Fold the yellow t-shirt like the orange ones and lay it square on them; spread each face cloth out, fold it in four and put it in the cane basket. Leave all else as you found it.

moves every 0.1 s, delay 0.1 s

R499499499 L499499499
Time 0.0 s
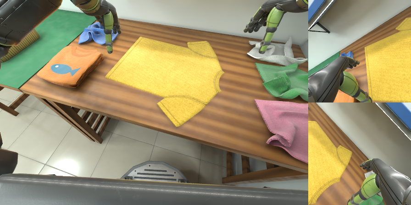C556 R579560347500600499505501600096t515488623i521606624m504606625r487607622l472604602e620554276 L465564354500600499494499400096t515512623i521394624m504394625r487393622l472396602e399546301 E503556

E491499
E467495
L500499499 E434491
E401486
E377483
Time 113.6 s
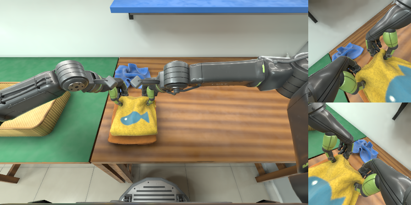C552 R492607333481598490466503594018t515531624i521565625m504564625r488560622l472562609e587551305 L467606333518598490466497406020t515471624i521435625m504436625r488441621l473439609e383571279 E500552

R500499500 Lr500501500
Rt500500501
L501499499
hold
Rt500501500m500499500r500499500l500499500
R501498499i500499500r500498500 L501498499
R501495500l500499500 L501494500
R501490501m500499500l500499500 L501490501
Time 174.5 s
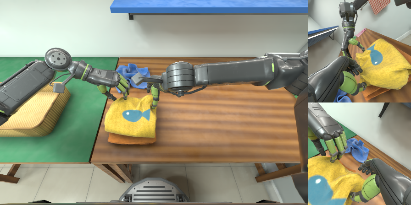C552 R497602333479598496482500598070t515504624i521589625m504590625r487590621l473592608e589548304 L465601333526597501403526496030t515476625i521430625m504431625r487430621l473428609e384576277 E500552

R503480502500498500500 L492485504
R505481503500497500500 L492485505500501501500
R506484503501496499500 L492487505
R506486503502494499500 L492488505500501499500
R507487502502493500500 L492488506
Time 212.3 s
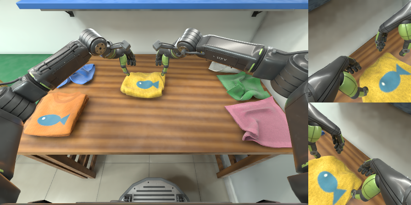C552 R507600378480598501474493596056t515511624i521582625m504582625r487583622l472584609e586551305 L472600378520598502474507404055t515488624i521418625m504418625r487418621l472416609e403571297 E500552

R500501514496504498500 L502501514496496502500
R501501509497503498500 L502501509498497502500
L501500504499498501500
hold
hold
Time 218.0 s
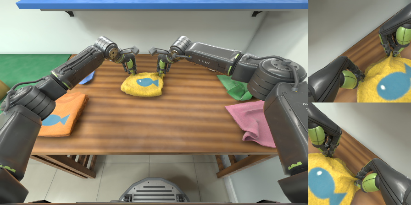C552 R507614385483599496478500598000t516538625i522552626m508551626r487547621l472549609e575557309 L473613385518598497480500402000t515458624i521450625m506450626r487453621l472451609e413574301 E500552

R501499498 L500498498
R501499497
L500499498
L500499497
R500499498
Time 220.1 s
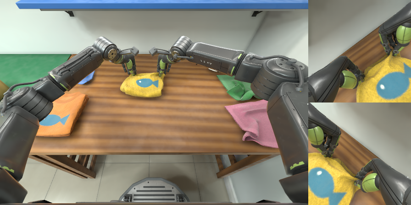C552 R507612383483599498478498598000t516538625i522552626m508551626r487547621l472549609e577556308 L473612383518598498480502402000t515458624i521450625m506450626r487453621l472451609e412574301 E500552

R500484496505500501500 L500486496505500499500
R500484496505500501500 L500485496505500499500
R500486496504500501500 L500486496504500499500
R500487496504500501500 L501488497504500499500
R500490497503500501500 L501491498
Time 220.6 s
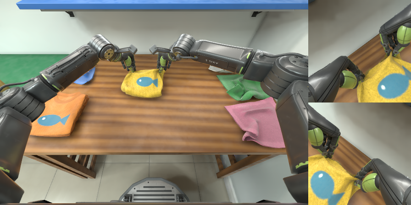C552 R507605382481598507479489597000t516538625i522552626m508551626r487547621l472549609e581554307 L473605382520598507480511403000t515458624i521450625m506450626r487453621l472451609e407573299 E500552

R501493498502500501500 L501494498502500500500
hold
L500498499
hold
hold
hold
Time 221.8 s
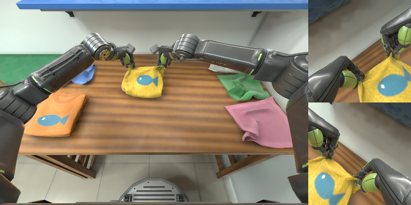C552 R507597378479596516480479596000t516538625i522552626m508551626r487547621l472549609e586552305 L473597378521596516480520404000t515458624i521450625m506450626r487453621l472451609e403572296 E500552

R500481480 L500481479
R500482479 L500482479
R500483478e508487495 L500483479
R501483478498500500500 L500483478498501501500
R501484477497500499500 L501484476497501501500
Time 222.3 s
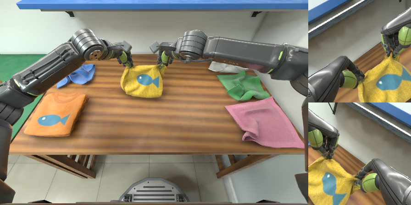C552 R507588367478596519480476595000t516538625i522552626m508551626r487547621l472549609e592547302 L473588367522596519480523405000t515458624i521450625m506450626r487453621l472451609e397570293 E500552

R500486476496500499500 L501486476496500501500
R500489475495500499500 L500489476495500501500e494490498
R500492475495500499500 L500491476495500501500
R500493475495499499500 L501493475495500501500
R500493474494499499500 L501493475494500502500
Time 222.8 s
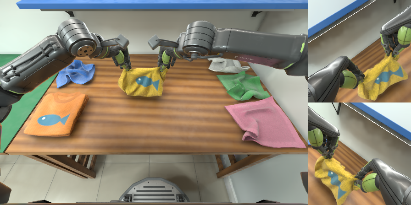C552 R507582354480597512480484597000t516538625i522552626m508551626r487547621l472549609e595541300 L473582354520597511479515403000t515458624i521450625m506450626r487453621l472451609e394565292 E500552

R500494474493500498500 L500494475492500502500
R500496477492500498500 L501496476492500502500
R499498480493500499500 L501497479493500501500
R500498484495500499500 L501498484495500501500
R500498488496500499500 L500498489496500501500
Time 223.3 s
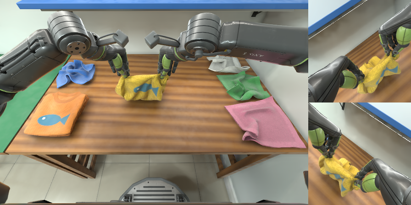C552 R507580342482598500479497598000t516538625i522552626m508551626r487547621l472549609e596538299 L473580342518598499479502402000t515458624i521450625m506450626r487453621l472451609e393562292 E500552

R500498494 L500499494
hold
hold
hold
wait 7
R500492500502500500500 L501491500503500499500
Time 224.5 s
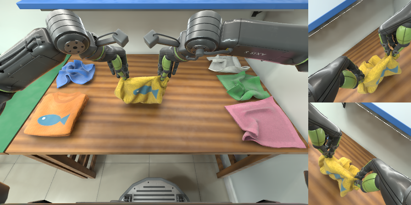C552 R507580340483598497479499598000t516538625i522552626m508551626r487547621l472549609e595537299 L473580340517598496479500402000t515458624i521450625m506450626r487453621l472451609e393562292 E500552

R501484502505500501500 L501483501505500499500
R501475504508500502500 L500475501508500499500
R502469504510499502500 L501469502511500498500
R502466503511499502500 L501466503511500497500
R502466502511500503500 L501466503511501497500e498487499
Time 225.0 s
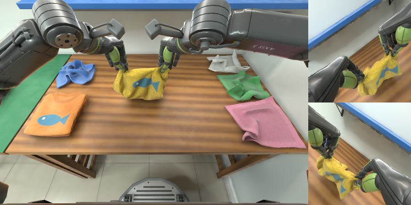C552 R507570342481598507479489597000t516538625i522552626m508551626r487547621l472549609e597534297 L473570341519598508480512403000t515458624i521450625m506450626r487453621l472451609e393559292 E500552

R502466500510500503500 L501467502511501498500
R502466498510501502500 L501466502510501498500
R503466497510503502500 L502466502510502498500
R503466495509504502500e501483493 L503466502509504498500
R504467494509506501500 L504466502509506497500
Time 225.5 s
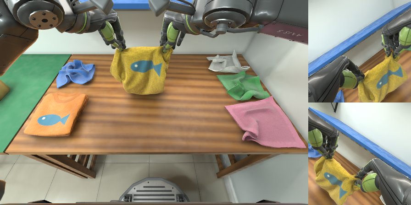C552 R508552343477594526482469593000t516538625i522552626m508551626r487547621l472549609e599528294 L474552344524594526478531407000t515458624i521450625m506450626r487453621l472451609e393553292 E500552

R504467493509508501500 L505467501509508497500
R504467492509509501500 L505467502509509497500
R504467492509509501500 L505467502508509497500
R504468492508509500500 L506468503508509497500
R504469492508510500500 L507469503508510497500
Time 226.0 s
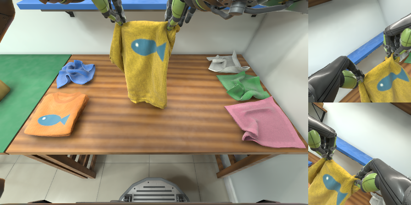C552 R510534341480587545496453588000t516538625i522552626m508551626r487547621l472549609e597518291 L477534346533587536468547418000t515458624i521450625m506450626r487453621l472451609e393549293 E500552

R504470492508511500500 L507470504508511496500
R504471491508511499500 L508470505507511496500m499514492
R504472491508512499500 L509472505506512496500
R504472491508513499500 L510472505506513496500
R503475492506512499500e483475487 L509475506506512496500
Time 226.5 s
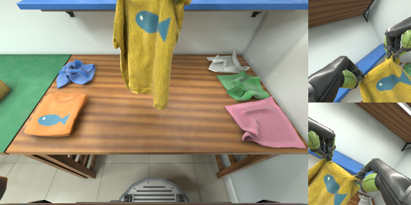C552 R513517337494579562514440578000t516538625i522552626m508551626r487547621l472549609e588505287 L482517350548579539454560434000t512453622i521451625m504452625r487453621l472451609e398547297 E500552

R503479493505511499500e485473482 L508478505505510496500t508466479i497523488
R503484493504509499500e488479485 L507484503504508497500
R502489494503506499500e492486490 L506489502503506498500
R502494497502503499500e496493494 L504494501501503499500t502505502i499498500m500498500r500496500l500496500
hold
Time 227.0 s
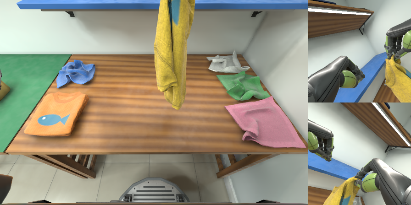C552 R515508334505574567525434571000t516538625i522552626m508551626r487547621l472549609e583496281 L486508352558573536449567446000t513452622i522452625m504452626r487453621l472451609e403547300 E500552

Lt502503501i499500499
Lt503485494i499511496m500504497
Lt503484493
Lt502491496i500508497m500502498
Lt501502500i500503499m501500500
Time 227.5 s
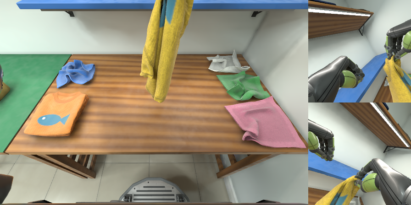C552 R515507334506573568525433570000t516538625i522552626m508551626r487547621l472549609e582495280 L486507352558573535448567447000t513452623i522448626m503450625r487449621l472447609e403546300 E500552

Lt501503500i500502499
Lt501501500
Lm499500500
Lm499500500
hold
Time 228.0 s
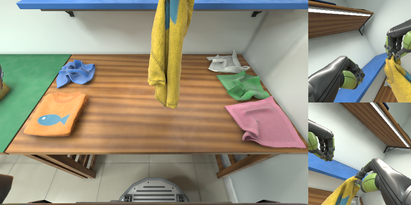C552 R515508334506573568525433570000t516538625i522552626m508551626r487547621l472549609e582495280 L486507352558573535448567447000t514455623i523448626m504449626r487449622l472447609e403546300 E500552

hold
hold
hold
hold
hold
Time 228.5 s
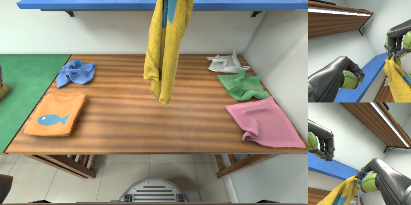C552 R515508334506573568525433570000t516538625i522552626m508551626r487547621l472549609e582495280 L486507352558573535448567447000t514455623i523448626m503449626r487449622l472447609e403546300 E500552

Lt500500499i500502500m501501500
hold
hold
Lm500500499
hold
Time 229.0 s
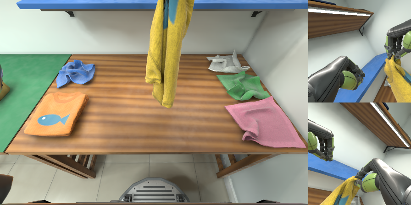C552 R515508334506573568525433570000t516538625i522552626m508551626r487547621l472549609e582495280 L486507352558573535448567447000t514456622i523448626m504450626r487449622l472447609e403546300 E500552

hold
hold
hold
hold
hold
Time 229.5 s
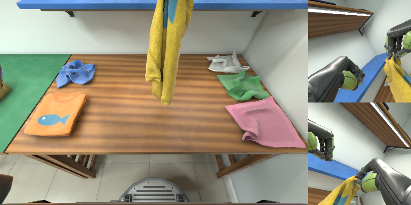C552 R515508334506573568525433570000t516538625i522552626m508551626r487547621l472549609e582495280 L486507352558573535448567447000t514456622i523449626m503450625r487449622l472447609e403546300 E500552

Lm500501500
hold
hold
Lt500499500
hold
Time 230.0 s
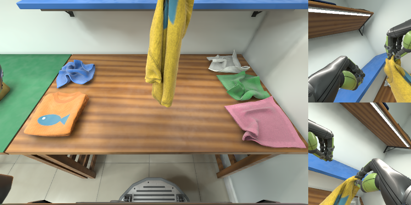C552 R515508334506573568525433570000t516538625i522552626m508551626r487547621l472549609e582495280 L486507352558573535448567447000t514456622i523449626m503450625r487449622l472447609e403546300 E500552

hold
hold
hold
hold
hold
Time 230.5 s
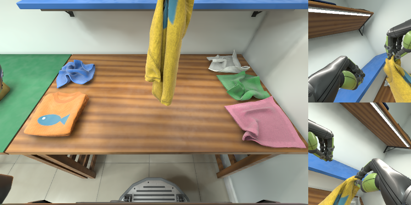C552 R515508334506573568525433570000t516538625i522552626m508551626r487547621l472549609e582495280 L486507352558573535448567447000t514456622i523449626m503450625r487449622l472447609e403546300 E500552

hold
hold
hold
hold
hold
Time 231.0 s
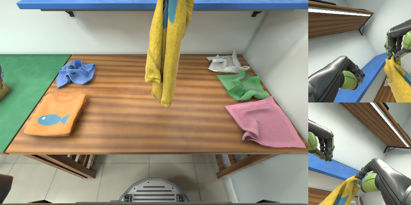C552 R515508334506573568525433570000t516538625i522552626m508551626r487547621l472549609e582495280 L486507352558573535448567447000t514456622i523449626m503450625r487449622l472447609e403546300 E500552

hold
hold
hold
hold
hold
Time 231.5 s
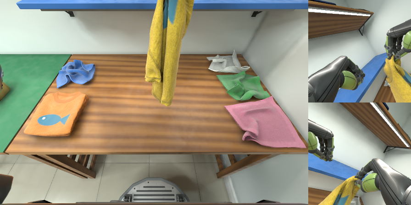C552 R515508334506573568525433570000t516538625i522552626m508551626r487547621l472549609e582495280 L486507352558573535448567447000t514456622i523449626m503450625r487449622l472447609e403546300 E500552

hold
Li499501499
hold
hold
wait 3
L495505498497499500500t500499500i501498501
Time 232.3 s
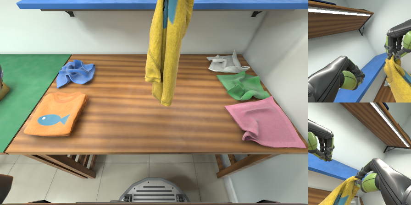C552 R515508334506573568525433570000t516538625i522552626m508551626r487547621l472549609e582495280 L486507352558573535448567447000t513456622i522450625m503450625r487449622l472447609e403546300 E500552

L489513497494498501500t500508501i502491502m500492501r499492502l499493502
L483520496491497501500t499526502i502474503m500479502r499480502l497480503e483506489
L479526494488497501500t499539501i501466502m500465502r499470501l500467500e481509487
L478529494487496501500t500533500i501468500m501474500r501470499l503476499
L481529494487495501500t501519499i498479498m501485498r501481498l503484497
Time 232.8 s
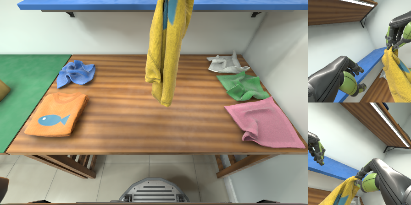C552 R515508334506573568525433570000t516538625i522552626m508551626r487547621l472549609e582495280 L478518350556579526451557434046t513485625i524426630m503423628r486425624l470420612e397550296 E500552

R501498499 L486529494487495500500i498488498m501492498r501490498l501492497
L490530494487495499500t501501500i498490497m500494499
L495530493488495498500i500491497
L498531493488494497500i500493497
L500531493488494497500
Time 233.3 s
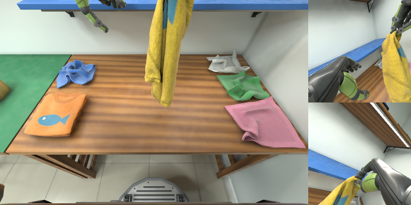C552 R515508334506573568525433570000t516538625i522552626m508551626r487547621l472549609e582495280 L472535347556582512459540418072t514497624i522409628m504411625r487410621l473412610e389556289 E500552

L501531492488494497500t501499500i499502498
L501531492489493496500
L500532492489493495500
L500532492489493495500e488511484
L500532491490492495500
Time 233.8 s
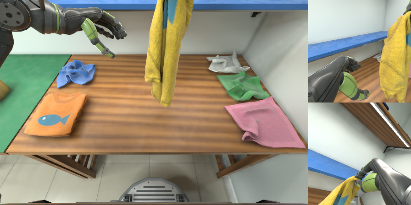C552 R515508335506573568525433570000t516538625i522552626m508551626r487547621l472549609e582495280 L471553343562579502473524407070t515496624i521410625m504411625r487410621l473412610e385564283 E500552

L500532491490492494500
L500533491490493494500
L500534491491492493500
L500533490492492493500
L501530490493493494500
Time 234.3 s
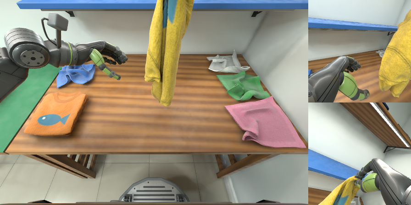C552 R515507335506573568525433570000t517538625i522552626m508551626r487547621l472549609e582495280 L471571338571571499489508401070t515496624i521410625m504411625r487410621l473412610e379570273 E500552

L501526491494493495500
L500519493496495496500
L500513495497497497500
L501506497498498498500
hold
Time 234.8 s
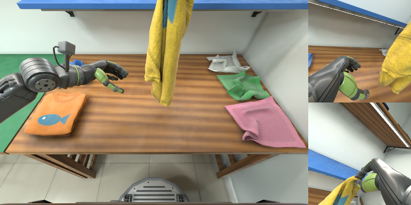C552 R515507335506573568525433570000t517538625i522552626m508551626r487547621l472549609e582495280 L471582335577564499499500400070t515496624i521410625m504411625r487410621l473412610e376574266 E500552

L501499500
hold
hold
hold
L502496502500504499500t500487500i500513500m500512500r500512500l500508500
L503492506500509498500
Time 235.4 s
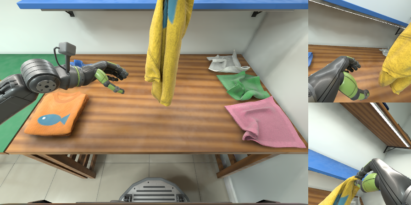C552 R515507335506573568525433570000t517538625i522552626m508551626r487547621l472549609e582495280 L471582335577564500500500400070t515496624i521410625m504411625r487410621l473412610e376575266 E500552

L504488508500514497500t500498500i500501500m500500499r500506500l500503499
L506486510500517496500t501488499i500504500m500502499r500504500l499501499
L507486509499517496500t500498500i500502500m500503500
L508486507499516496500t501488499i500509500m500506500l500502500
L510488505499515496500t500502500i500501500
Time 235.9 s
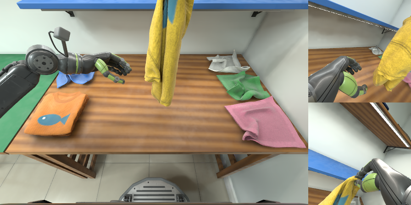C552 R515507335506573568525433570000t517538625i522552626m508551626r487547621l472549609e582495280 L474577339578559479475499403045t515481624i521422625m504420625r487422622l472420609e381576273 E500552

L511490503499514497500m500501500
L511491502500512498500
L512492501500510498500
L513495500499507499500t500501501
L513497500499506499500
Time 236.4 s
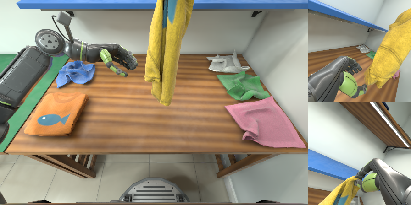C552 R515507335506573568525433570000t517538625i522552626m508551626r487547621l472549609e582495280 L479572340574554459452500412044t515482624i521423625m504423625r487423622l473420609e390578283 E500552

L513498498500505500500
L514500495500503500500
L516500491500502500500
L518501488500502500500
L517502486501502500500
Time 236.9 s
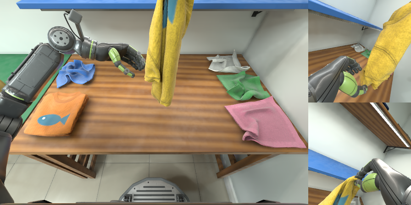C552 R515507334506573568525433570000t517538625i522552626m508551626r487547621l472549609e582495280 L486571338570553453445500417045t515483625i521423625m504423625r487423622l473420609e395579288 E500552

L515502487
L512502489500501500500
L508502492
L504501495
L502499498
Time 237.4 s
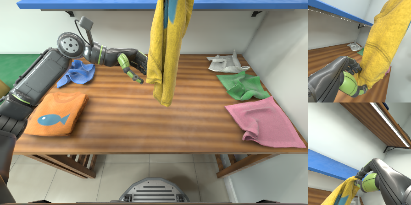C552 R515507334506573568525433570000t517538625i522552626m508551626r487547621l472549609e582495280 L493573333569554452443500418045t515483625i521423625m504423625r487423622l473420609e396581288 E500552

hold
hold
hold
hold
hold
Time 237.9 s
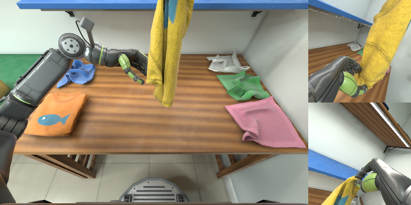C552 R515507334506573568525433570000t517538625i522552626m508551626r487547621l472549609e582495280 L493573332569553452443500418045t515483625i521423625m504423625r487423622l473420609e396581288 E500552

hold
hold
hold
hold
hold
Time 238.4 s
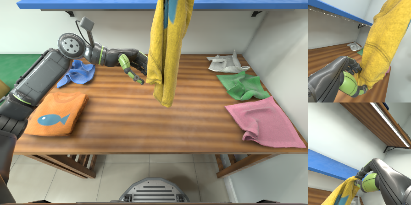C552 R515507334506573568525433570000t517538625i522552626m508551626r487547621l472549609e582495280 L493573332569553452443500418045t515483625i521423625m504423625r487423622l473420609e396581288 E500552

hold
hold
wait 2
L501500501t500511500i500490500m500490500r500490500l500490500
L501501503r500489500l500492500
L502501504
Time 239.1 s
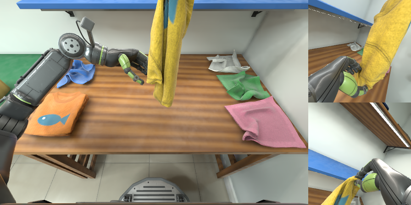C552 R515507334506573568525433570000t517538625i522552626m508551626r487547621l472549609e582495280 L493573333569553452443500418055t515488625i521418626m504418625r487418622l472414610e396581288 E500552

L503501504m500497500r500497500l500498499
L504502502
L505502499l500499500e501499501
L505501497l500499500e500499500
L505500496l500500501
